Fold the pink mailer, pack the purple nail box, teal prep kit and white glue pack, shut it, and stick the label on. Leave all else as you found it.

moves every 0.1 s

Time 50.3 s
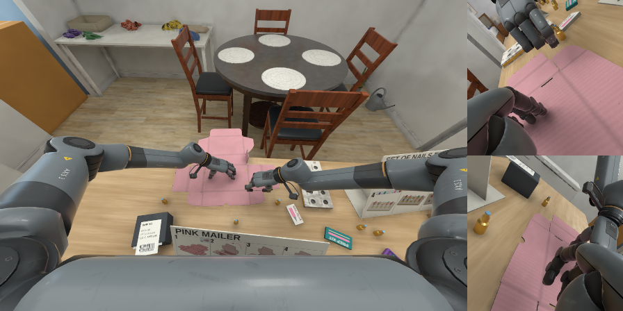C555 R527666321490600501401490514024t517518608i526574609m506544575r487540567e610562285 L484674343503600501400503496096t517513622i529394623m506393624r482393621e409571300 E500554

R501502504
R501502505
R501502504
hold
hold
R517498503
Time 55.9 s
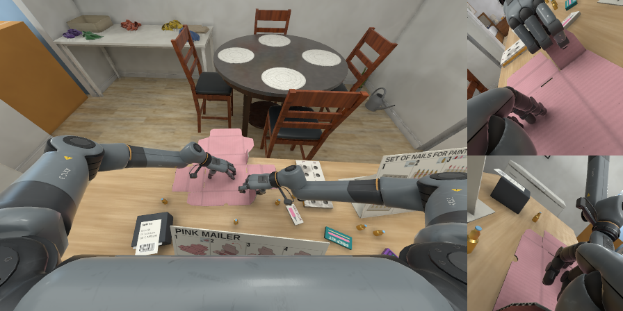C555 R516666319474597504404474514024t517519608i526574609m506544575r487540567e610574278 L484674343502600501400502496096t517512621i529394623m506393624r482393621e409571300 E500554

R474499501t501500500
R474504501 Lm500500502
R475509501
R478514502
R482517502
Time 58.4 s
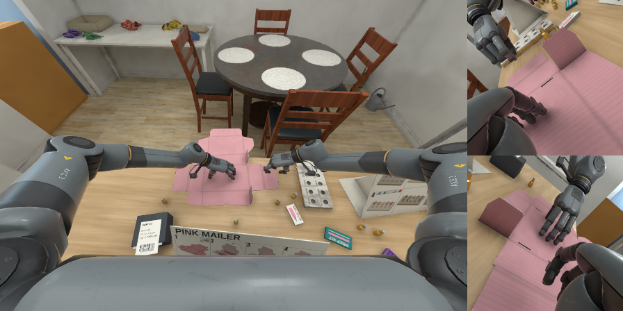C555 R551668345490600501401490514024t517518608i526574609m506544575r487540567e607563288 L484674343502600501400502496096t517512622i529394623m506393625r482393621e409571300 E500554

R508531510
R502524506
R498514503
R494506501
R492503502
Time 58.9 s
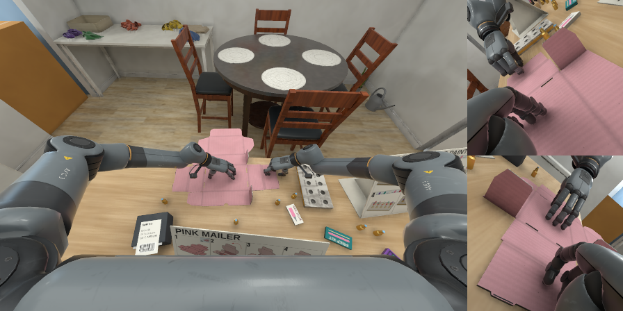C555 R552677347490600501401490514024t517518608i526574609m506544575r487540567e603572289 L484674343502600501400502496096t517512622i529394623m506393625r482393621e409571300 E500554

R492503502t501500500
R494503502
Rt501501500
R497499501
R497493501
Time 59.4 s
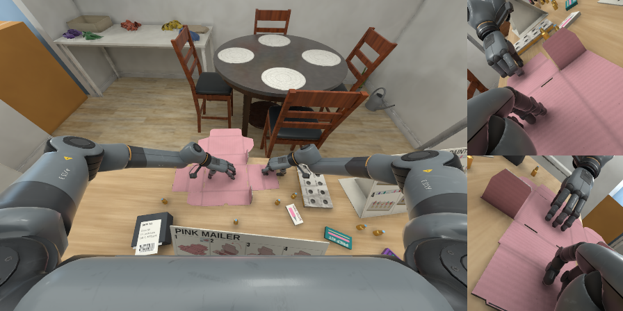C555 R550677347491600502401491514025t517517608i526574609m506544575r487540567e602571290 L484674343502600501400502496096t517512622i529394623m506393625r482393621e409571300 E500554

R496489501 Lm500500501
R495488501t501502499
R494488501t501503499
R492488501
R489487501
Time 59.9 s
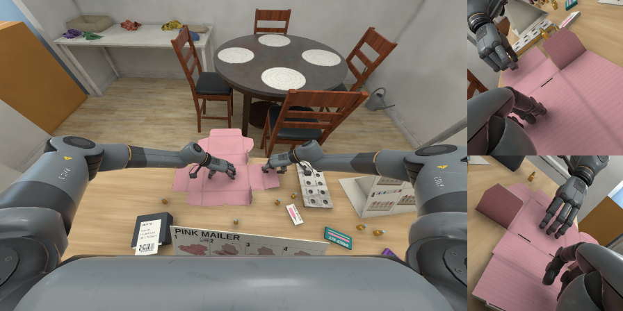C555 R548670347491600502401491514026t516517609i526574609m506544575r487540567e605566289 L484674343502600501400502496096t517512622i529394623m506393624r482393621e409571300 E500554

R487487501t502504498
R489491501t502505498
hold
hold
Rt502504499
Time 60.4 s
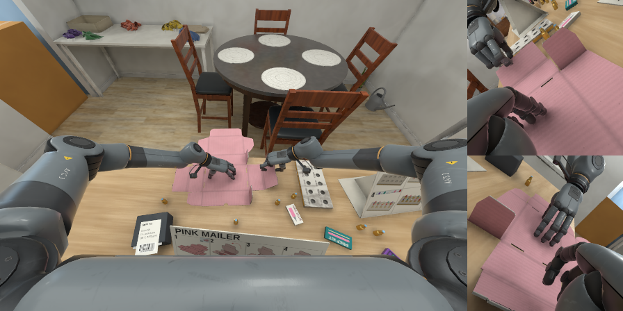C555 R546666347491600502401491514025t517518607i526574609m506544575r487540567e605563290 L484674343502600501400502496096t517512622i529394623m506393624r482393621e409571300 E500554

Rt502504499
R493500501t502504499 Lt499496500
R488496501t502504499
R484494501
R483495500t502504500
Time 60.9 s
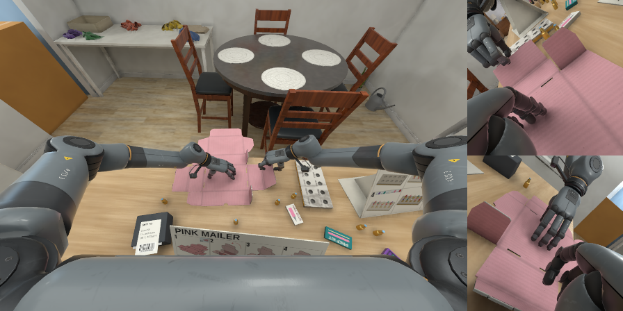C554 R543663347491600502401491514023t518519606i526574609m506544575r487540567e605561291 L483674343502600501400502495096t517512621i529394623m506393624r482393621e409571300 E500554

R491493500 Lt500496501
R504487501t502502501
R503482502t500499501 L499501500
R487482498t498497501 L499481500
R472483495 L491470507499498501500t500500501m500502501
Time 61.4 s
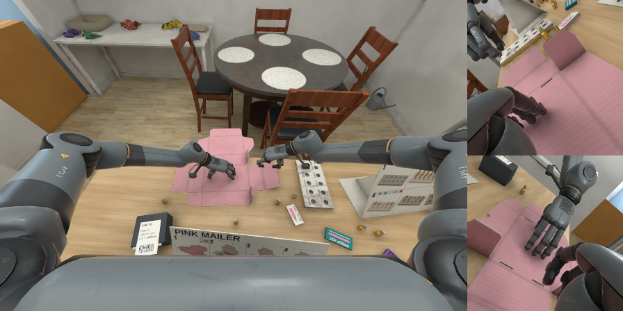C555 R539655345490600501401490514022t519521607i526574609m506544575r487540567e607555289 L483671341501600500400501495096t517509622i529394623m506392625r482393621e407567300 E500554

R466483492 L473476519500496499500t500503500m500501500
R462488491500498499500 L459489524500495497500t500504500m500500499
R458497494500495497500t500499500 L455493528500494496500
R457504497500493496500 L456494529500494497500
R458506498500492496500 L458495530501495497500
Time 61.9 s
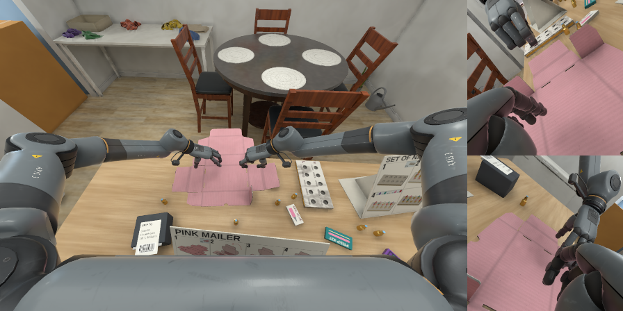C555 R519651342494600501401494508024t517519608i526574609m506544575r487540567e598551298 L464663355505600501401505486096t517513622i529394623m506393625r482393621e400565295 E500554

R458505497500492496500 L458495529501495497500
R458505496500492496500 L458494528500494497500
R467503496500494497500 L467495521500495498500
R484501498 L485498509
hold
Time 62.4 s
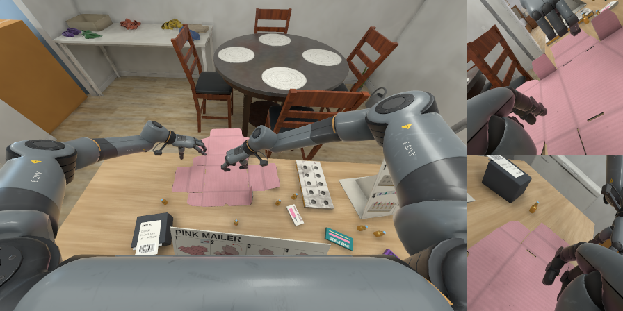C555 R501653341500600500400500497024t517518608i526574609m506544575r487540567e583551307 L447661366510599502403510478096t517513622i529394623m506393625r482393621e400567293 E500554

R502501499500500500500 L502500500
R503501499 L502500500
hold
R499500500
R498500500
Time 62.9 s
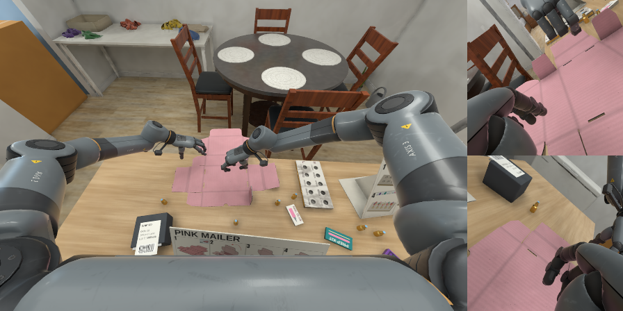C555 R501653341500600500400500497024t517518608i526574609m506544575r487540567e582551307 L447661366509600502403510478096t517513622i529394623m506393625r482393621e399567293 E500554

R498499499 L499500500
R499498498
R499499498 L500501500
hold
hold
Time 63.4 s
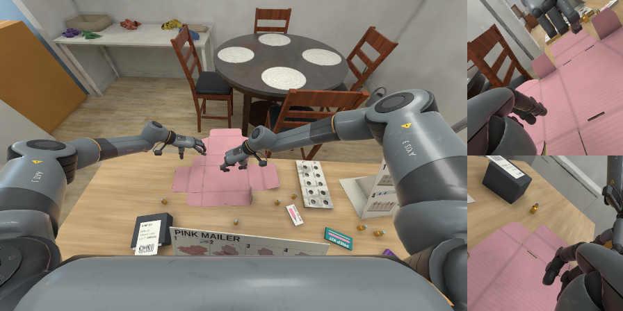C555 R500653340500600500400500497024t517518608i526574609m506544575r487540567e582550307 L446661366509600502403510478096t517513622i529394623m506393625r482393621e399568293 E500554

hold
hold
Rt500498504i500505506m500500505r500500501
Rt500490512i501515514m500506523r500498515
Rt500478515i502525514m500529543r500511539
Rt500473509i502522507m500551542r497550551
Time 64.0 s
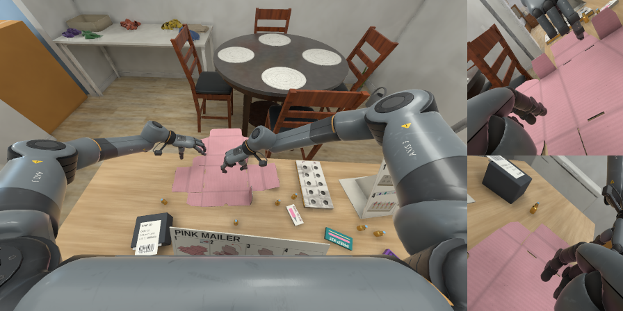C555 R500653340500600500400500497047t517508620i528591623m506551601r487539586e582550307 L446661366509600502403509478096t517513622i529394623m506393625r482393621e399568293 E500554

Rm500555523r495565536
Rt500491499i501505499m500531505r496552512
Rt500496499i500504499m500516499r498522499
Rr499508498
hold
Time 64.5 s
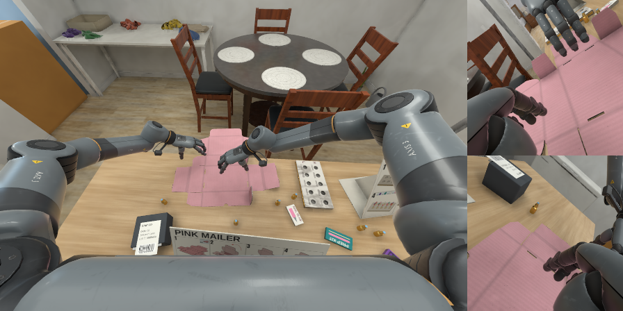C555 R500653340500600500400500497096t517488622i529606623m506606625r482605622e582550307 L446661366509600502403509478096t517513622i529394623m506393625r482393621e399568293 E500554

Lm500504500
Lm500524498r501516502
Lm500550481r504543493
Li500501500m500554458r505561466
Lm500533458r503546448
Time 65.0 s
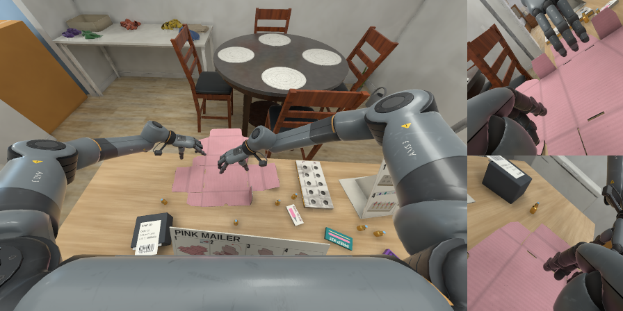C555 R500653340500600500400500497096t517487622i529606623m506607624r482607621e582550307 L446661366509600502403509478077t517513622i529395624m506444604r486440611e399568293 E500554

Lm500512475r501520456
Lr500503479
Lm500502495r500500493
Lr500500498
Lm500500497
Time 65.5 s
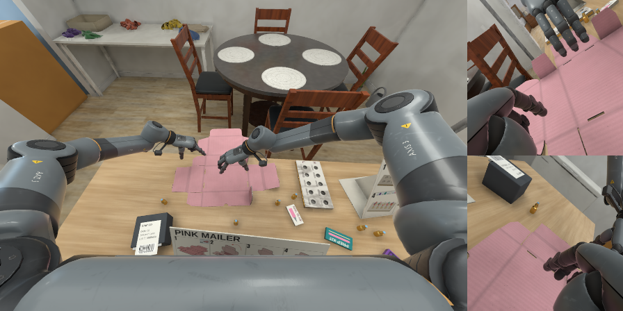C555 R501653340500600500400500497096t517487622i529606623m506607624r482607621e582550307 L446661366509600502403509478071t517513622i529395623m506456576r487460567e399568293 E500554

hold
hold
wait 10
R496515501 L499506500t500496501i499509501
R492530503 L499513500t500491502i499514502
R489537504 L499517500500501500500t500490501i499515497
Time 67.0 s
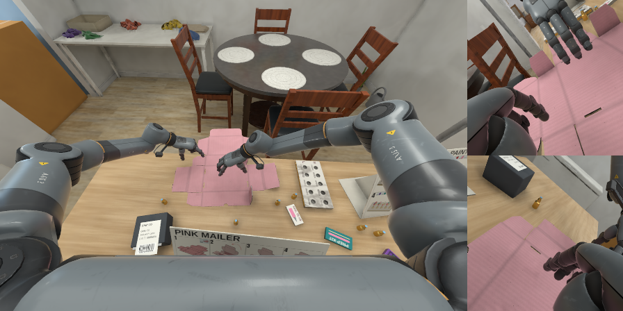C555 R498661341500600500400500496096t517487622i529606623m506607624r482607621e579556308 L446665366509600502403510478059t517506623i528406625m506456575r487460567e401570294 E500554

R490534505 L499516501t500488500i499513491
R494527502 L499516501t500489495i499512486
R498519500 L499516500t500488488i499511488
R500516499 L499515499501501500500t500488485i500504493
R500515499 L499515500t500490489i500503498
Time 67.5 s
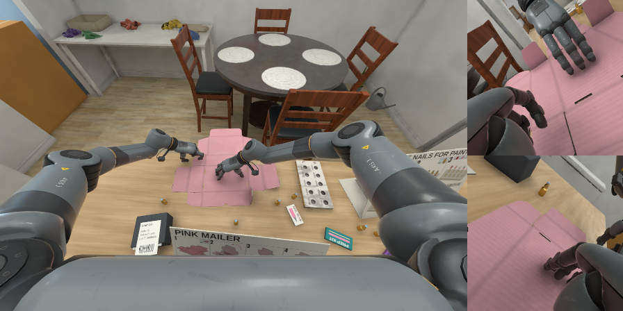C555 R496673342500600500400500496096t517487622i529606623m506606624r482607621e573568307 L445673367510600502403510480030t517486611i527424609m506456575r487460567e406577294 E500554

R501510500 L499514501t500498499i500502499
L500513501t500494501i499509498m500500498r500500498
L499513501t500498498i500501500m500500499r500501500
R501508500m500501502 L499512502t501496498i500503499r500500499
L500509501t501491497i500507498m500500497r500500497
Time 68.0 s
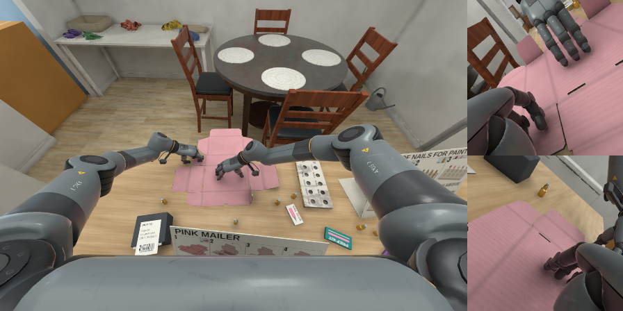C555 R496674343498600501400498496096t517487622i529606623m506607624r482607621e573570307 L445678368509600503403510480022t518481607i526429608m506456574r487460566e411583295 E500554

Rm500501502 Lt499501501i500498501m500500501r500500501
Lt499502501r500500502
hold
Rt500501500 Lt499504502
L499505501i500498500
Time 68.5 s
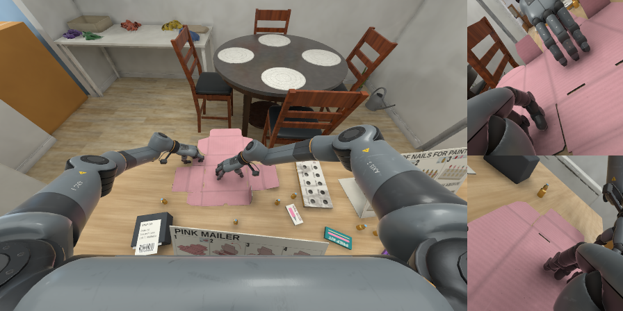C555 R495674343497600501400497496096t517487622i529606623m506607625r482607621e573570307 L445678368509600502402509480022t518480606i526427609m506456575r487460567e412583295 E500554

L499502501
Rm500501501 L501502501t499503503
Rt501501500 L504502501t499503502
L507502501t499503502
Rt501501500 L509503501
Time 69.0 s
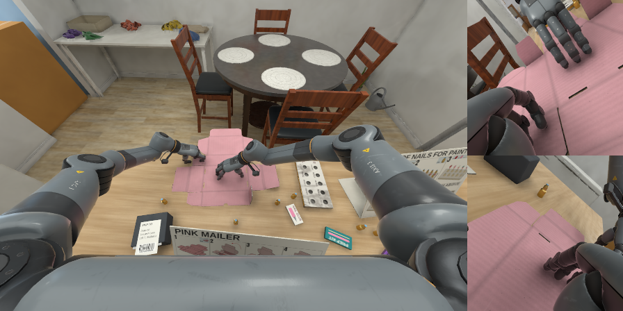C555 R496674343497600501400497496096t517487621i529606623m506607625r482607621e574570306 L447678368509600503402509480027t517484608i527425609m506456575r487460567e411582295 E500554

Rt501503501 L508504501t500500501
Rt501504501
Rt501505501 L502500501t500499500
Rm500501501 L502495501t501498500
L502490501
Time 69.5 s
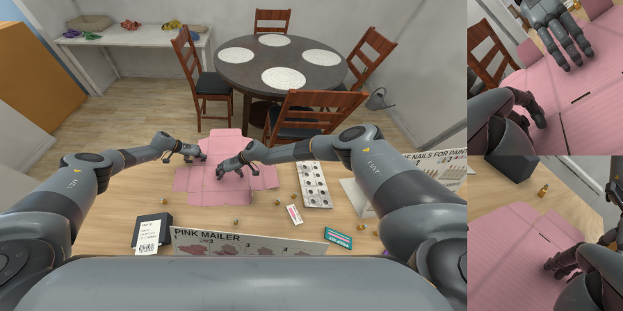C555 R496674343498600501400498496096t518489622i529606623m506607625r482607621e574570306 L449676367509600502402509480027t516484609i527425609m506456575r487460567e410581295 E500554

R500509500499501497500 L503488501t501497499
Rm500502501 L504487501
L506487501t502496499
L508487502
L510487502t502495498
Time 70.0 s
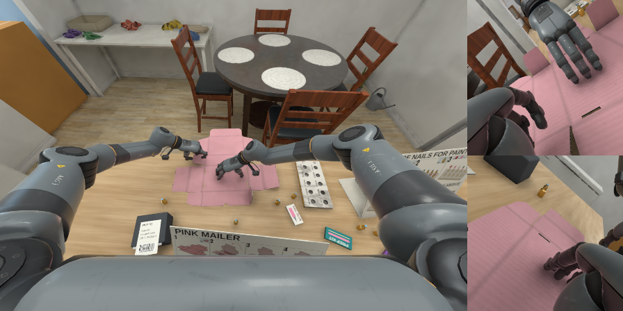C555 R496674343498600500400498496096t517490622i529606623m506607625r482607621e574570306 L451669367509600503402509480027t517484608i527425609m506456575r487460567e405575296 E500554

L509491501
L506497501t502494498
hold
L503502501
Rm500503500 Lt501496500
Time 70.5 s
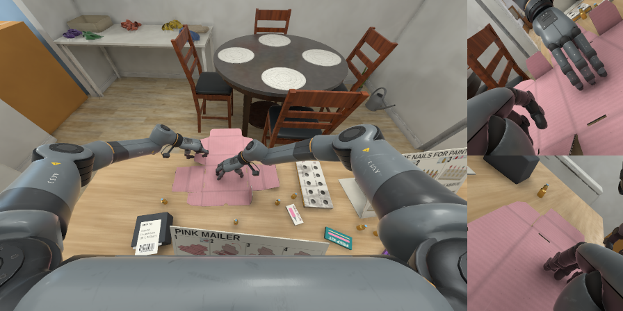C555 R496674343498600501400498496096t517490622i529606623m506606625r482607621e574570307 L452666368509600503402509480024t517481606i527425609m506456575r487460567e404573296 E500554

L504502501
Rt500503501 L508498501t501496501
L512495501
R501509500 L514496501t501497501
L509497502499501499500
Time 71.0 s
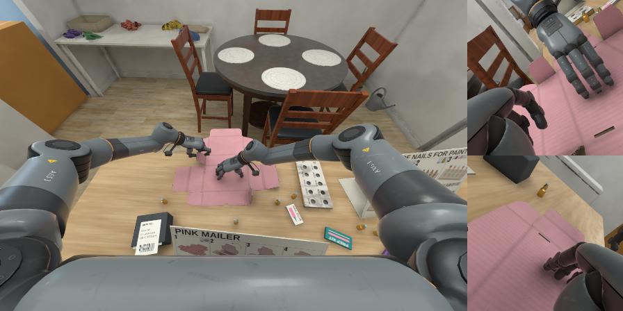C555 R496674343498600501400498497096t517490622i529606623m506607624r482607621e574570307 L456663368509600503402509480024t517481607i527425609m506456575r487460567e404571297 E500554

L496498504500501497500t501497501
Rm500503501 L483503506501500494500t501497501
R500509500 L471517505501499492500t500500501i500501500
L470529502501500491500t499502500
L483532502502500492500t499503500
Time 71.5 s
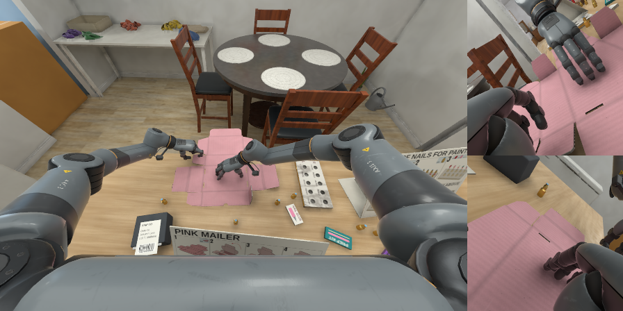C555 R496674343498600501400498497096t517491622i529606623m506607625r482607621e574570307 L446670369521598504404522481022t518480608i526426609m506456575r487460567e407579294 E500554

L499526502502500494500
L514515502
Rt501502500 L520503503
L518490503500499500500
L514484502
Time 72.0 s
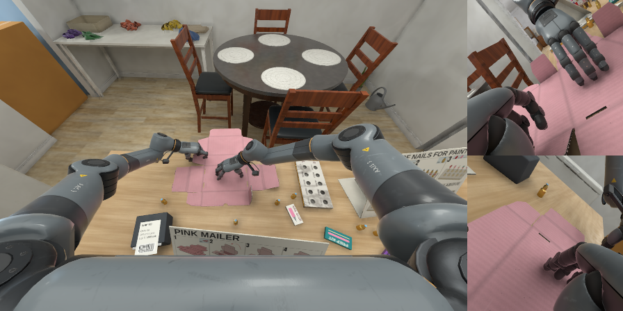C555 R495674343498600500400498496096t517491622i529606623m506607625r482607621e573570306 L454672369525597506405526481024t517482608i526426609m506456575r487460567e412585294 E500554

Rt501502501m500503500 L516483502
L521486502
L524491502t500500499
L525495502
Rm500504500 L526498502
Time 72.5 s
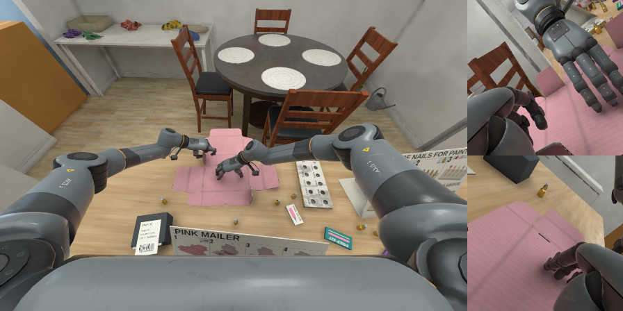C555 R496674343498600500400498497096t517491622i529606623m506607625r482607621e573570307 L466666369525597506405526481024t517482607i526426609m506456575r487460567e409580295 E500554

L526502502
Rm500504500 L525507502
Rt501501500 L523512502
L519517502t501499500
L514519502
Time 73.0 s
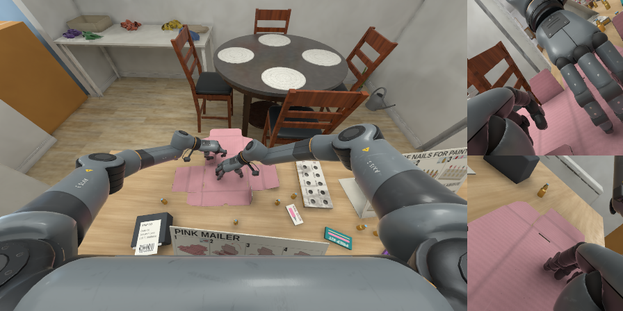C555 R496674343498600500400498497096t518491622i529606623m506607624r482607621e573570307 L478671369525597506405526481024t517481607i526426609m506456575r487460567e417584297 E500554

Rt500501500m500504500 L507517502
L503514502
Rm500504500 L500508502500500500500
L499500501
L494484501t499501502e480484503
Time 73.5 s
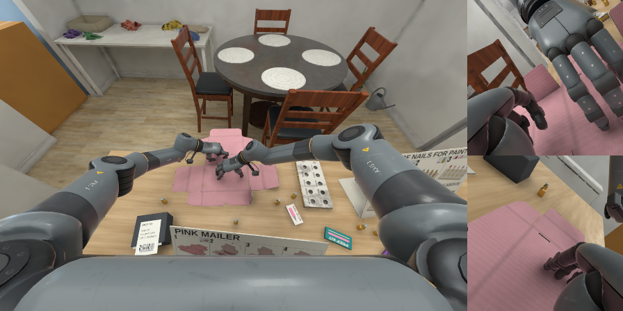C555 R496674343498600500400498497096t517490622i529606623m506607624r482607621e573570307 L479674369525597505405526481023t518481607i526426609m506456575r487460567e421587297 E500554

L485469502e466472503
L470463501t499501501e462471499
L461469496499500501500e463473493
L457483488498500505500
Rm500504501 L460496479497501509500t500500499
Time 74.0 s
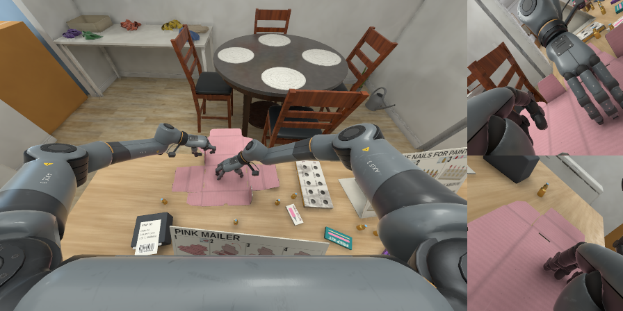C555 R496674343498600500400498497096t517490622i529606623m506607624r482607621e573570307 L462659366520598505404520480024t517482608i526426609m506456575r487460567e402572295 E500554

L463501474497501510500
L468504471497500509500
L479510464
L488514458499500501500
Rm500504500 L491516455
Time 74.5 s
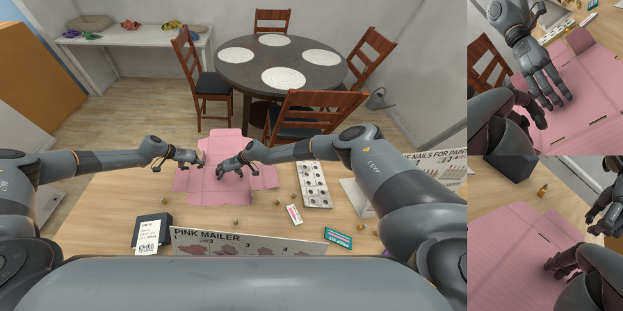C555 R496673343498600500400498497096t517491622i529606623m506607625r482607621e573570306 L449663345509600502403510480024t517482607i526426609m506456575r487460567e388563285 E500554

L492515456
L492515456
L492518457
L495524461
L498527468
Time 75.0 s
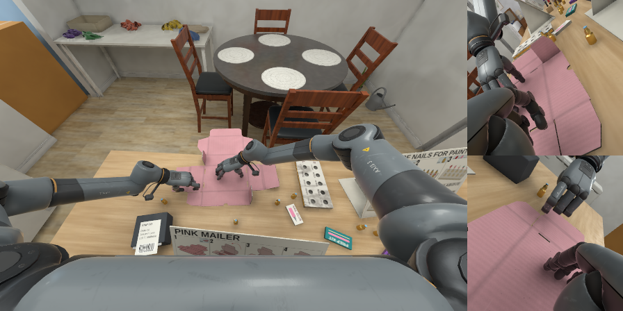C555 R496673343498600501400498497096t517491622i529606623m506607625r482607621e573570307 L446673322510600502402510480024t517482607i526426609m506456575r487460567e380565271 E500554

L500520483
L500512496
L500509502
L501508502
L504505502
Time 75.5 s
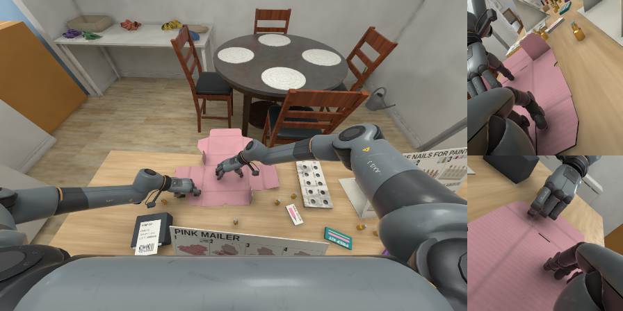C555 R496673343498600501400498497096t517491622i529606623m506607625r482607621e573570307 L447678319509600502402510480024t517482607i526426609m506456575r487460567e381570269 E500554

L507503502
L509503502t500500501
Rm500503499 L508503501
hold
L503501501
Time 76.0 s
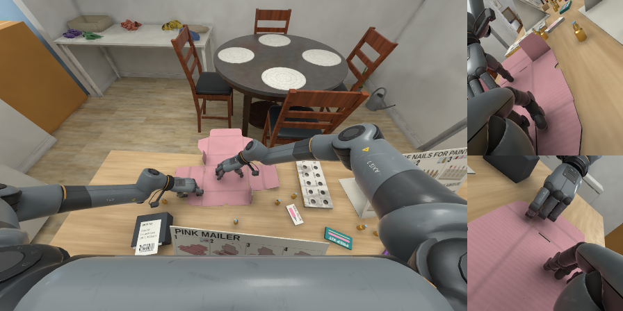C555 R496674343498600501400498497096t517490622i529606623m506607624r482607621e573570307 L450678319509600502402509480024t517482607i526426609m506456575r487460567e382570271 E500554

R501509500 L503496501t501499501
Rm500504501 L504491501
L504488501
L505487501
L506487501t502497498
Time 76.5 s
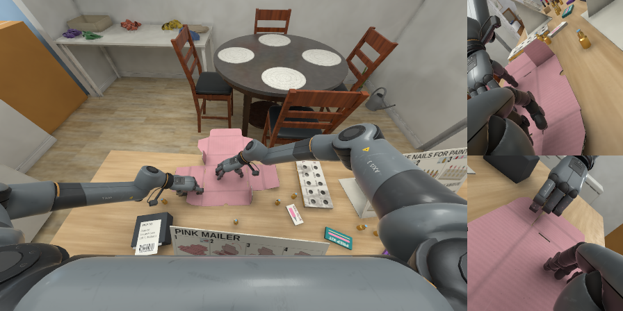C555 R496674343498600501400498497096t517490622i529606623m506607624r482607621e574570307 L451672319509600502402510480026t516484609i526426609m506456575r487460567e381566271 E500554

L508486501t502496498
L510487501
Rm500503501 L511489501
L508494501t502496498
Lt502495499
